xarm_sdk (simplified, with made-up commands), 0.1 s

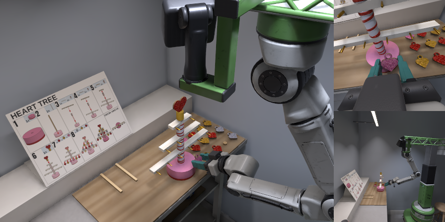R 610 -118 94, 89 -13 -44, -14 -99 0, 43. Base. Camera 169 640 962, 50 -64 -58, -81 -59 -4
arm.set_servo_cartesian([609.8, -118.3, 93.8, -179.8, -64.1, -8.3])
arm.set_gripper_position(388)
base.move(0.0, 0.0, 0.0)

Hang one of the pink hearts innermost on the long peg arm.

arm.set_servo_cartesian([613.4, -98.1, 98.7, -179.6, -73.7, -8.5])
arm.set_gripper_position(334)
